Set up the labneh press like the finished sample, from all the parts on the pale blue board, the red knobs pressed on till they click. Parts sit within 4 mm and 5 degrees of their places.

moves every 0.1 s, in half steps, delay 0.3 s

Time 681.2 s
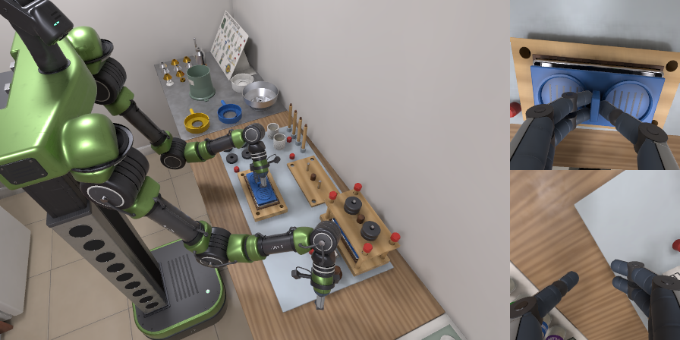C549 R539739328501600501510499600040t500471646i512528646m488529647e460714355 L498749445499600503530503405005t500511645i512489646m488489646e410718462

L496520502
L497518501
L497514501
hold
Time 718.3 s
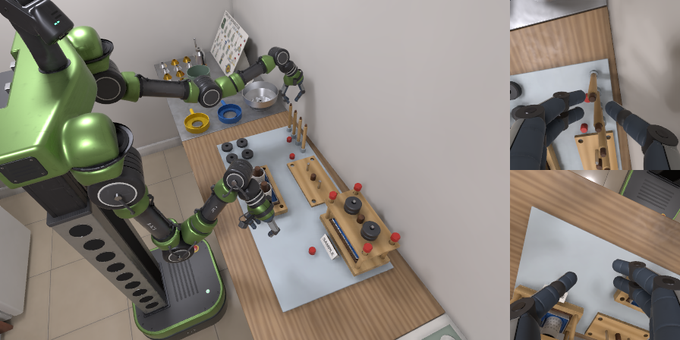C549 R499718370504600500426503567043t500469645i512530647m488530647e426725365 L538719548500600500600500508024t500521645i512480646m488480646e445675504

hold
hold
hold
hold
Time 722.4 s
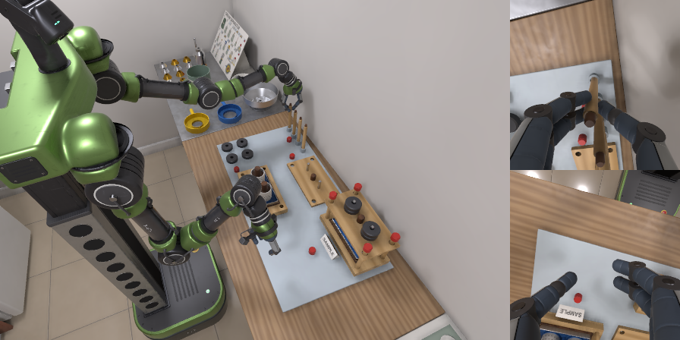C549 R499724361500600500435500576043t500469645i512530647m488530647e424726363 L538731548500600500600500508006t500511645i512487647m488488647e445676504

L453438438500514500500
L430448413500516500500
R497498498 L420458399501518503500
L416470392501518503500
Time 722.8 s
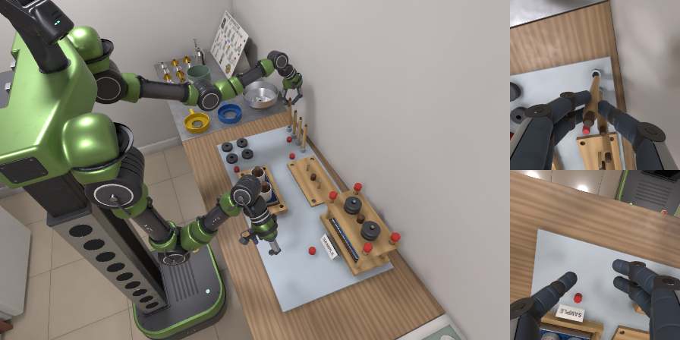C549 R500724361500600500435500576043t500469645i512530647m488530647e424726363 L536721545500600501600500505006t500510645i512487647m488488647e444678503

L415478389501516503500
L415484389499516502500
L413490388498516503500
L413492388498516503500
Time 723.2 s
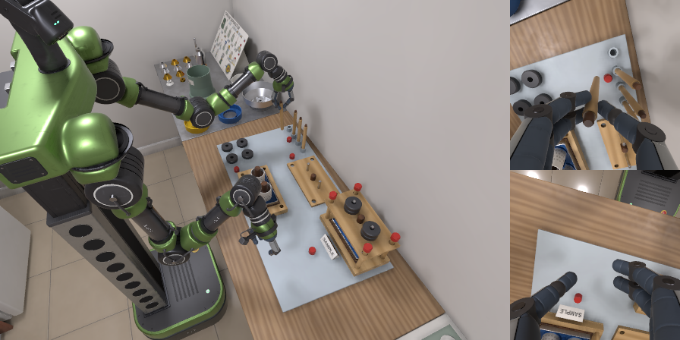C549 R499724361500600500435500576043t500469645i512530647m488530647e424726363 L525715531500600501600500496006t500510645i512487647m488488647e436693495

L415496386499516504500
L416498387499516504500
L416502387499514504500
L416504387498514503500
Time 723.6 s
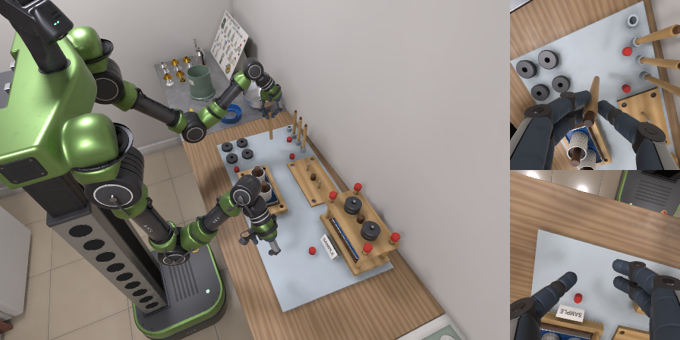C549 R499724361500600500435500576043t500469645i512530647m488530647e424726363 L509713510499600502599501486006t500510645i512487647m488488647e427705486

L415508389499514502500
L415514389499516502500
L417520390499516502500
L423530402498516503500
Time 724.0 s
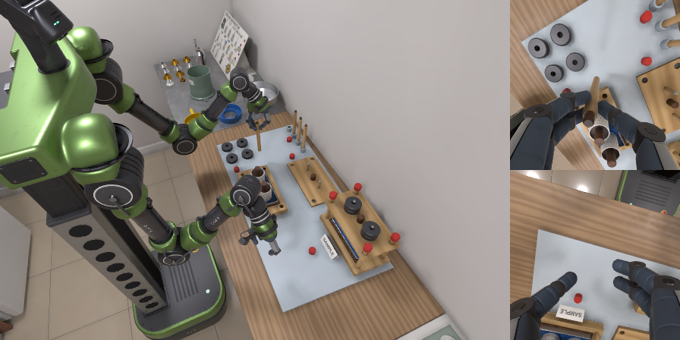C549 R499724361500600500435500576043t500469645i512530647m488530647e424726363 L497713493498600502598502478006t500510645i512487647m488488647e418713477

L435536417498512503500
L455540444498510503500
L473536468
L487524487
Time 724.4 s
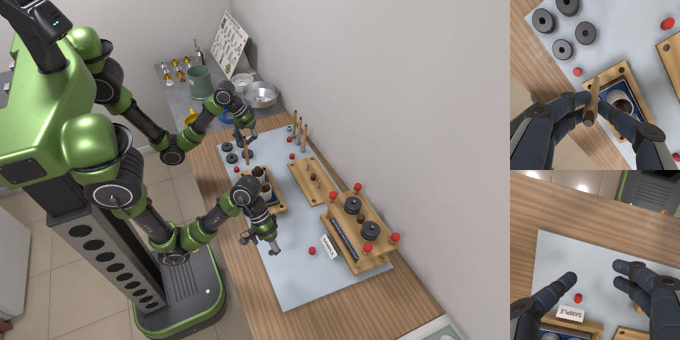C549 R499724361500600500435500576043t500469645i512530647m488530647e424726363 L482717473498600502595503469006t500510645i512487647m488488647e406720469

L496512495500502500500
hold
hold
L497498501
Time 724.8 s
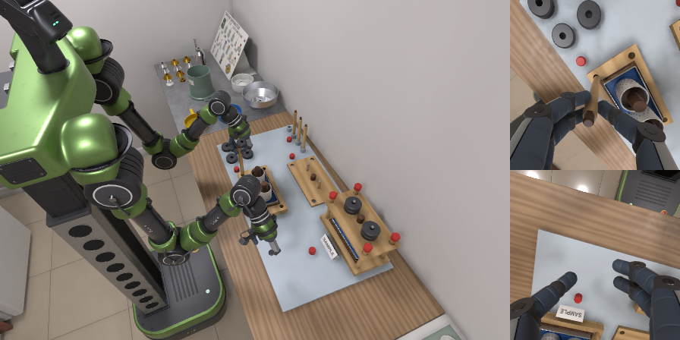C549 R499724361500600500435500576043t500469645i512530647m488530647e424726363 L478723467496600502594504465006t500510645i512487647m488488647e398723466

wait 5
L496502502
L495508504
L495514504
L496520502
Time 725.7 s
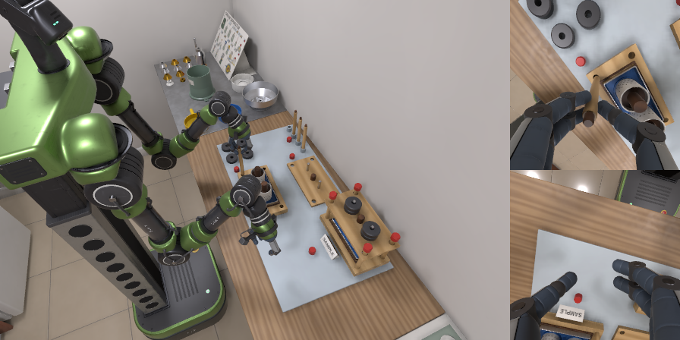C549 R499724361500600500435500576043t500469645i512530647m488530647e424726363 L478723467497600502594504465006t500510645i512487647m488488647e398723466

L501526498502500501500
L503530495502500504500
L503528495
L501522498
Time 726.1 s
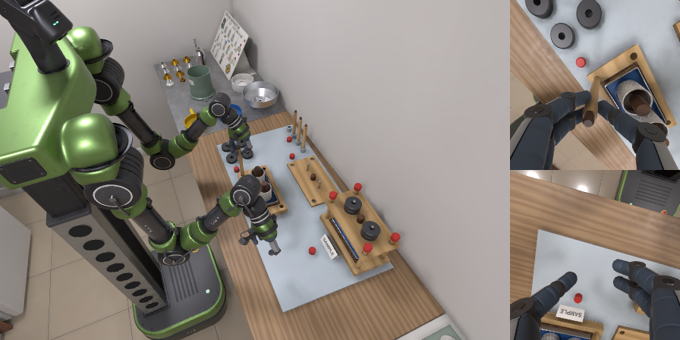C549 R499724361500600500435500576043t500469645i512530647m488530647e424726363 L477725468496600502594504465006t500510645i512487647m488488647e396723466

L500514500502500501500
L497506501
hold
hold
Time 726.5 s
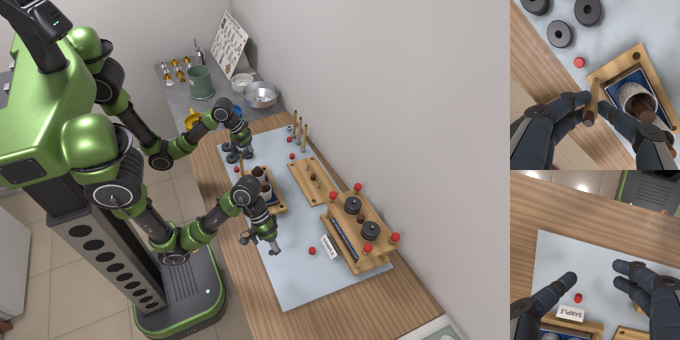C549 R499724361500600500435500576043t500469645i512530647m488530647e424726363 L478730467495600503593506465006t500510645i512487647m488488647e395724465

L497498501t500498499i500502499m500502499
Lt500501500i500501500m500501500
Lt500502500i500499500m500499500
L498494499t500502500i500497500m500497500
L497474501t500503500i500496500m500495500
L499450502t500509500i500492500m500491500
L504424505500498500500i500494500m500494500
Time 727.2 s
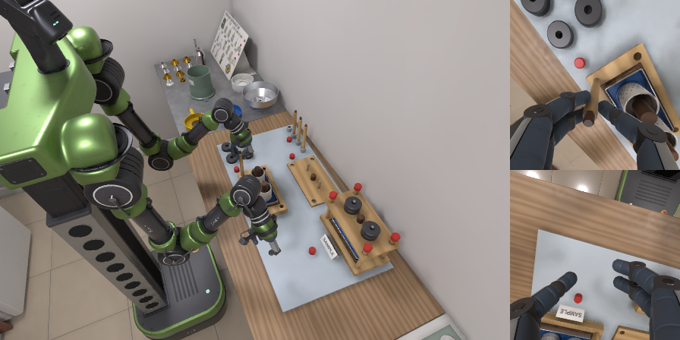C549 R499724361500600500435500576043t500469645i512530647m488530647e424726363 L478730467494600503593507465008t500512645i512487647m488487647e395724465

L512410510498496499500i500497500
L537414531499492497500
L566428556499490497500
L590448574499488497500
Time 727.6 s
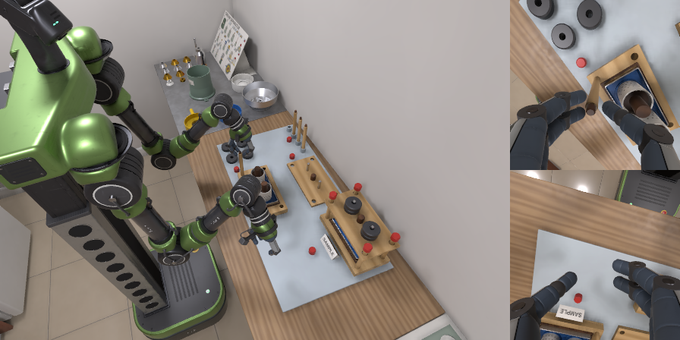C549 R499724361500600500435500576043t500469645i512530647m488530647e424726363 L478725468494600503593507465019t500518645i512481647m488481647e399722466

L603464584499488497500
L609478589499488497500
L611484590499490497500
L611492590501490496500
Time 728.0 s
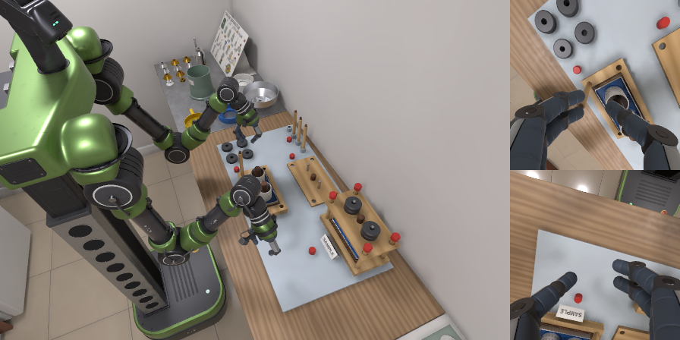C549 R499724361500600500435500576043t500469645i512530647m488530647e424726363 L488711475495600502595505470025t500521645i512479647m488479647e414716470

L611496590501490496500
L611502590501490496500
L611506590499488494500
L611512590499488494500
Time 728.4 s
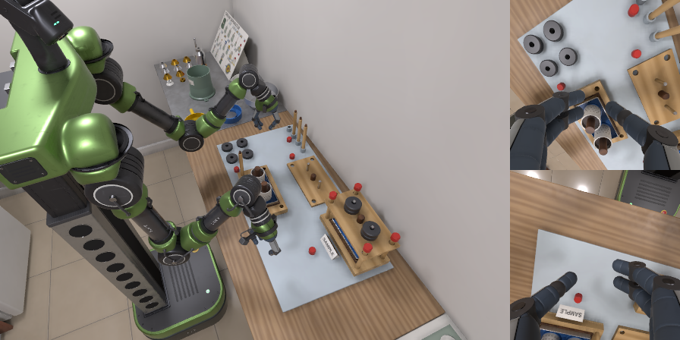C549 R499724361500600500435500576043t500469645i512530647m488530647e424726363 L507708490496600501597504476025t500522645i512479647m488479647e428707477

L609518589499488494500
L608528588502490494500
L601538583502490494500
L576548562501492496500
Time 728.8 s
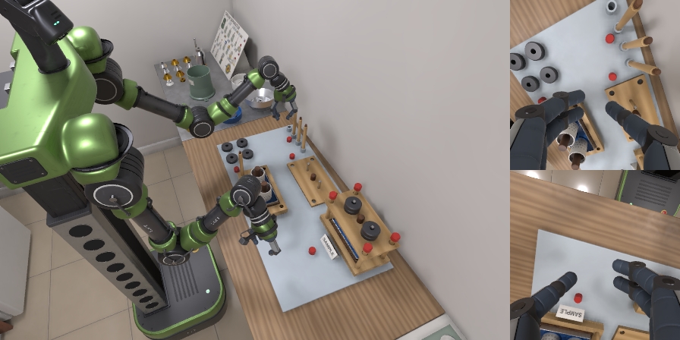C549 R499724361500600500435500576043t500469645i512530647m488530647e424726363 L526709505497600500598503483025t500522645i512479647m488479647e439695485

L549548542501492496500
L523536520
hold
hold
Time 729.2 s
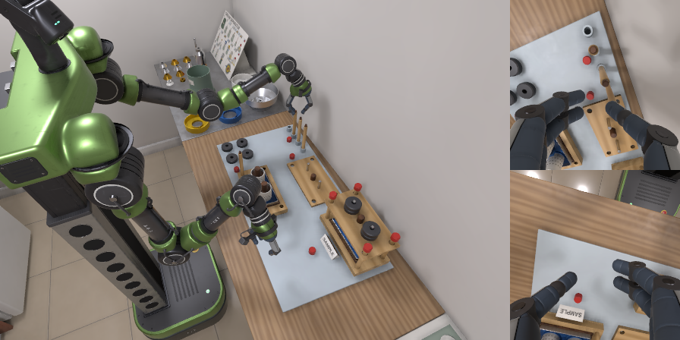C549 R499724361500600500435500576043t500469645i512530647m488530647e424726363 L543715520498600500599502489025t500522645i512479647m488479647e448680492

L498502499
hold
hold
L499516497t500498500i500502500m500502500
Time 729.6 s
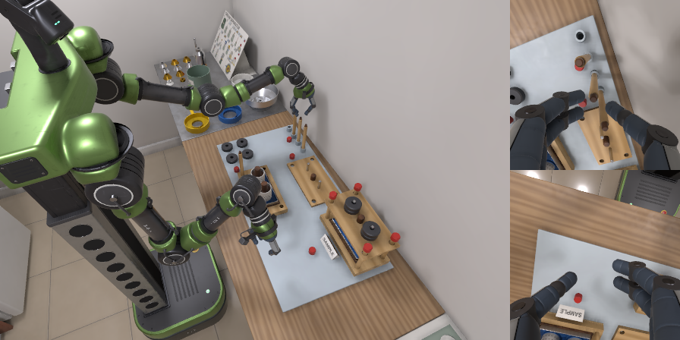C549 R499724361500600500434500576043t500469645i512530647m488530647e424726363 L547719522500600500600500491025t500522645i512479647m488479647e449677493

L499534497t500495499i500504499m500504499
L498554496t500499500i500502500m500501500
L498562499t500496499i500504499m500504499
L497556498t500499500i500501500m500501500
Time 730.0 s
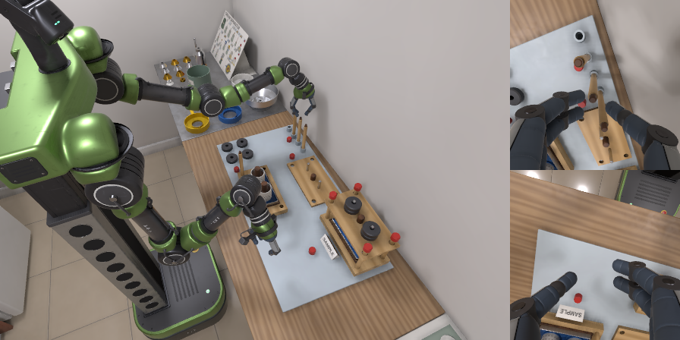C549 R499724361500600500435500576043t500469645i512530647m488530647e424726363 L547720522500600500600500491025t500521645i512480647m488480647e449677493

L498540499t500496499i500503499m500503499
L497522498t500499500i500501500m500501500
Lt500501501i500500501m500500501
L496500499i500499501
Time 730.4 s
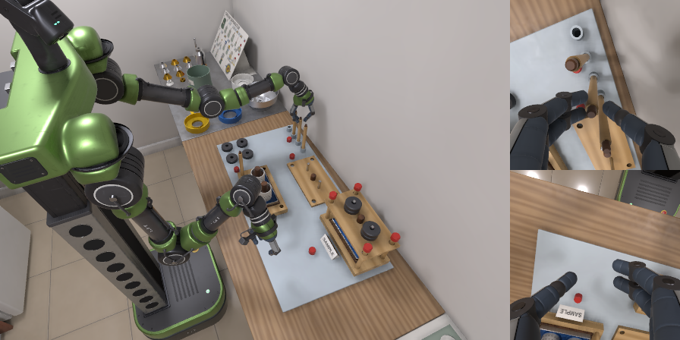C549 R499724361500600500435500576043t500469645i512530647m488530647e424726363 L547729522500600500600500491018t500518645i512483646m488482646e449678493

hold
hold
hold
Lt500497500i500504499m500504499
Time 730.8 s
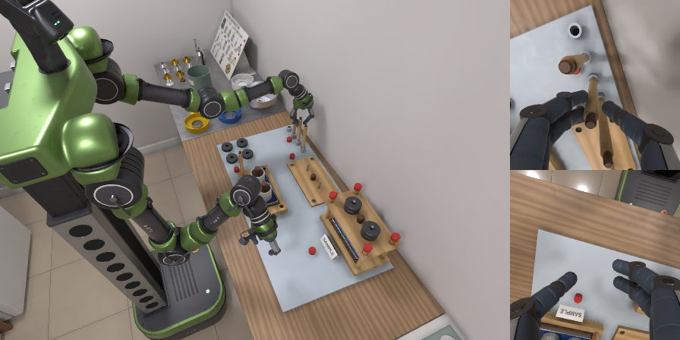C549 R499724361500600500435500576043t500469645i512530647m488530647e424726363 L547733522500600500600500491017t500518646i512483647m488483647e448679492

hold
Lt500496500m500504499
Lt500496500i500504500m500504500
Lt500496500i500503500m500503500
Lt500495499i500504499m500504499
Lt500495499i500505499m500505499
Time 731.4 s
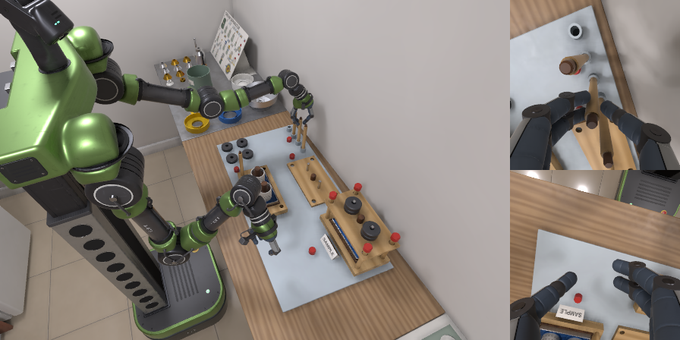C549 R499724361500600500435500576043t500469645i512530647m488530647e424726363 L547733522500600500600500491012t500515646i512486646m488486646e448679492

Lt500494498i500505498
Lt500493497
hold
Lt500493497
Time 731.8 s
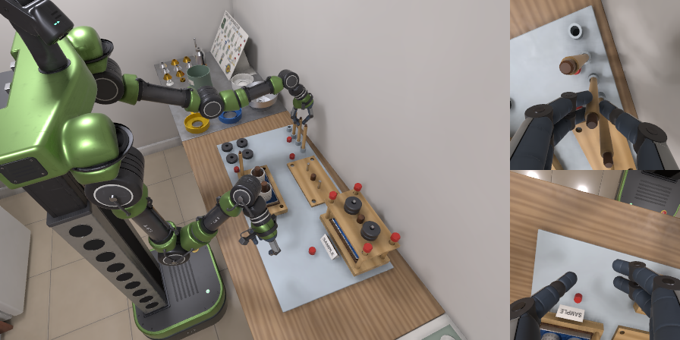C549 R499724361500600500435500576043t500469645i512530647m488530647e424726363 L547733522500600500600500491007t500512646i512489646m488488646e448679492

Lt500493497m500504498
hold
hold
hold
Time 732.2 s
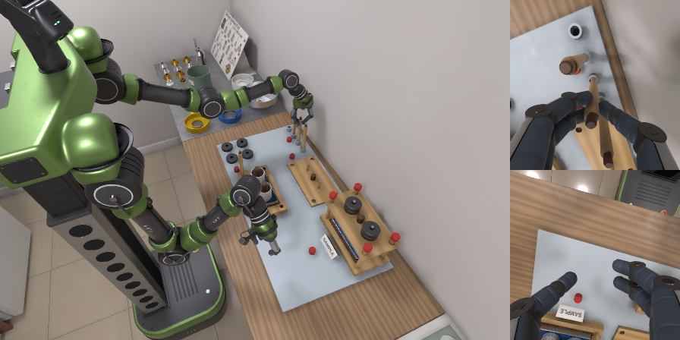C549 R499724361500600500435500576043t500469645i512530647m488530647e424726363 L547733522500600500600500491006t500511645i512489646m488488647e448679492

hold
hold
hold
L497482498
L498466496
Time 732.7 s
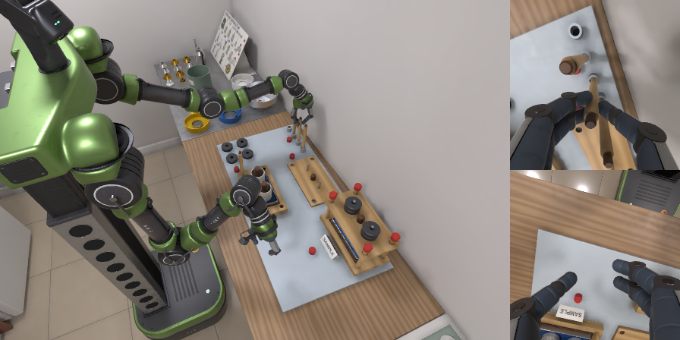C549 R499724361500600500435500576043t500469645i512530647m488530647e424726363 L547733522500600500600500491006t500511645i512489646m488488646e448679492

L496450495
L491440492500502500500
L471434471500506500500
L447436446501508503500
L425446424501510503500
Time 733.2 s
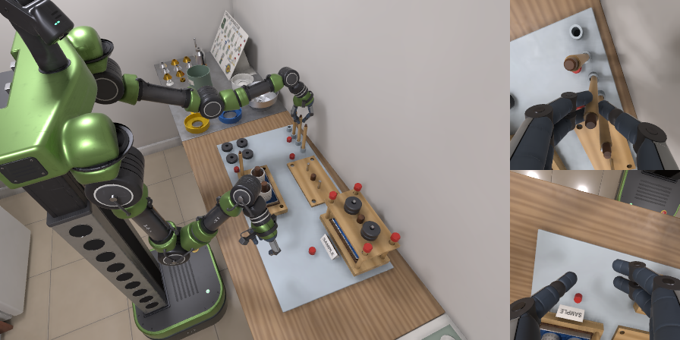C549 R499724361500600500435500576043t500469645i512530647m488530647e424726363 L547728522500600500600500491006t500511645i512489646m488488646e448679492

L412456411501510503500
L404470406501510503500
L402482402501510503500
L402490402499508504500
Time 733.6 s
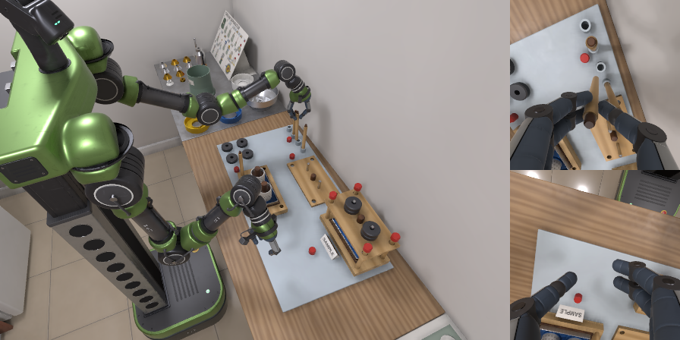C549 R499724361500600500435500576043t500469645i512530647m488530647e424726363 L542719516500600500599500487006t500511645i512488646m488488646e444687489

L402498402499508504500
L402504402499510504500
L405514404499510504500
L414528412499510504500
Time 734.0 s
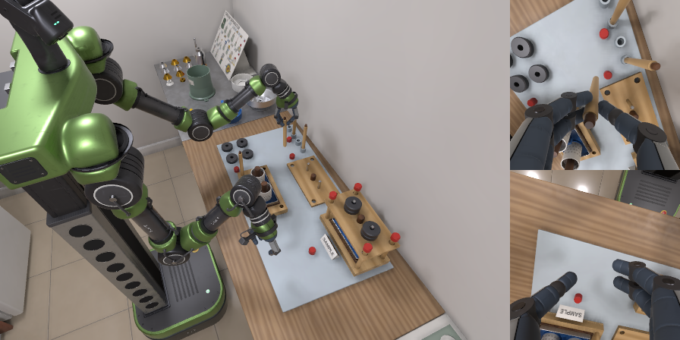C549 R499724361500600500435500576043t500469645i512530647m488530647e424726363 L525714498499600501598501481006t500511645i512488646m488488646e435700481

L427538426
L448542449501506503500
L469538470
L486526488499502502500
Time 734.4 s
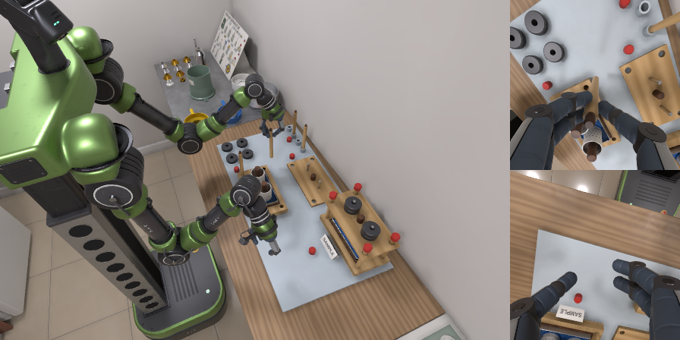C549 R499724361500600500435500576043t500469645i512530647m488530647e424726363 L511715484498600502597502476006t500511645i512488646m488488646e424710473

hold
hold
hold
hold
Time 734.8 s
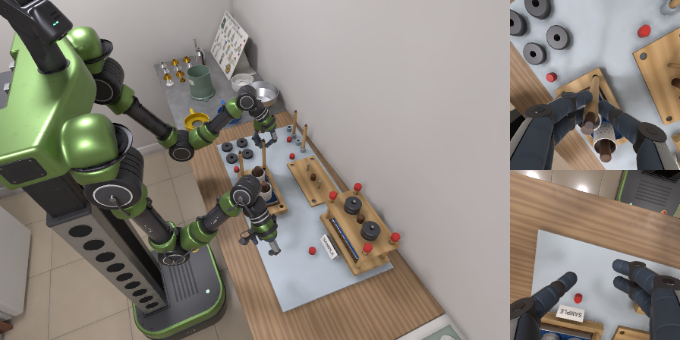C549 R499724361500600500435500576043t500469645i512530647m488530647e424726363 L503722475497600502596504473006t500511645i512488646m488488646e417715469

L497502501
L496508502
L496516502
L496520502
L497526501
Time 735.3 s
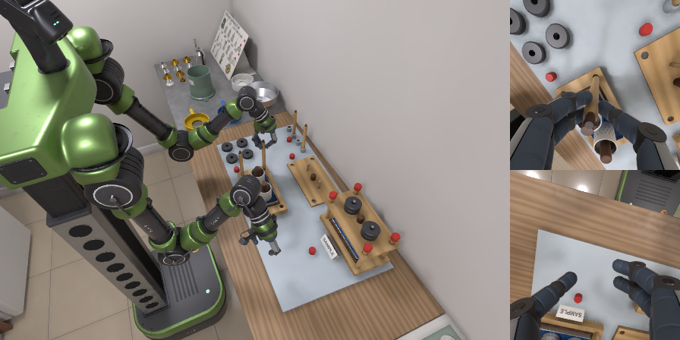C549 R499724361500600500435500576043t500469645i512530647m488530647e424726363 L503723475496600501596504473006t500511645i512488646m488488646e417715469

L497530501
L497528501
L497522501
L500512500
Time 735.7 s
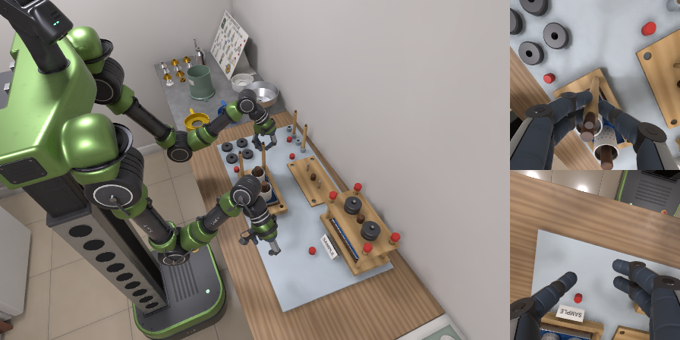C549 R499724361500600500435500576043t500469645i512530647m488530647e424726363 L502727475496600501596504473006t500511645i512488646m488488646e415716469

hold
hold
L497502501
hold
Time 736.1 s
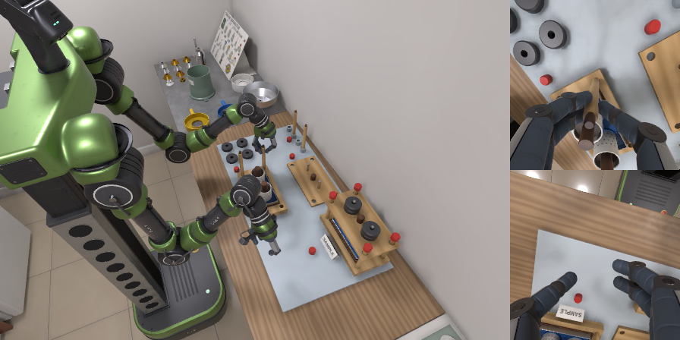C549 R499724361500600500435500576043t500469645i512530647m488530647e424726363 L502731475496600501596504473006t500511645i512488646m488488646e413717469

hold
L497498501t500497499i500502499m500502499
Lt500501500i500501500m500500501
Lt500502500i500499500m500499500
L497494501t500503500i500497500m500497500
L498476499t500503500i500496500m500496500
L498452499t500508500i500492500m500492500
L499426502i500494500m500494500
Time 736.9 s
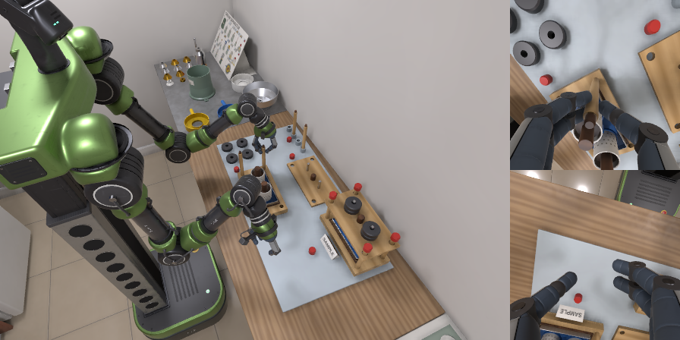C549 R499724361500600500435500576043t500469645i512530647m488530647e424726363 L502731476496600501596504473008t500513645i512488646m488487647e413717469

L505410511501498498500
L522414536501494498500
L543426566499490497500
L558444593499486497500
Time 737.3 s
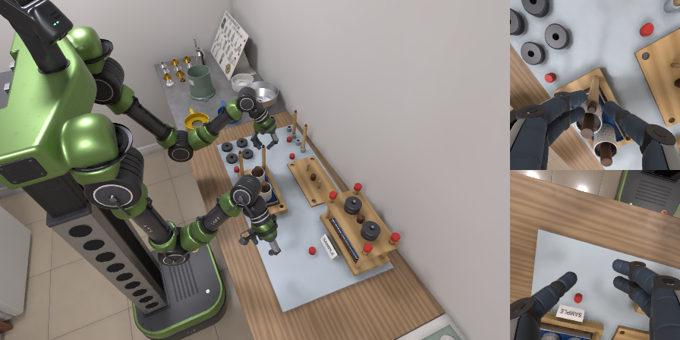C549 R499724361500600500435500576043t500469645i512530647m488530647e424726363 L503722476496600501596504473022t500520645i512481646m488480647e416715469

L568460607499486497500
L571474614499486497500
L574484616499486497500
L573494618499486497500
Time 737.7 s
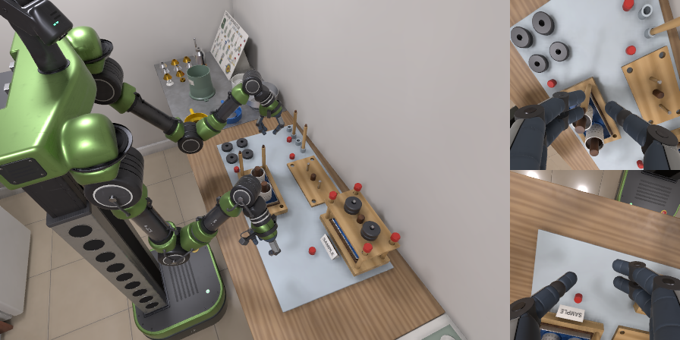C549 R499724361500600500435500576043t500469645i512530647m488530647e424726363 L509712484498600501598503478024t500521645i512480646m488479647e426708474

L574500616502488497500
L574510616502488497500
L576518614501488496500
L572530612499486497500
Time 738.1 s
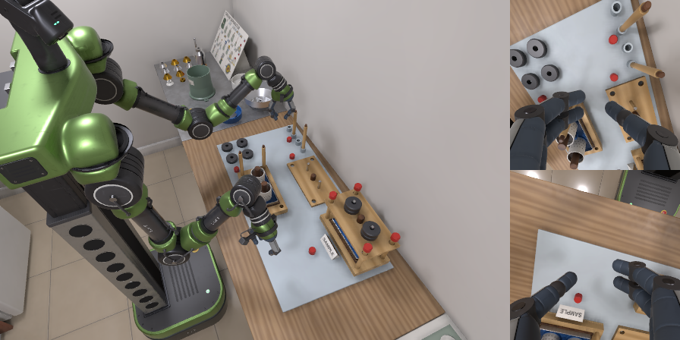C549 R499724361500600500435500576043t500469645i512530647m488530647e424726363 L523708506498600500599502487024t500521645i512480646m488479647e436698484

L568538604499486497500
L551544579
L532544553502492497500
L517532525
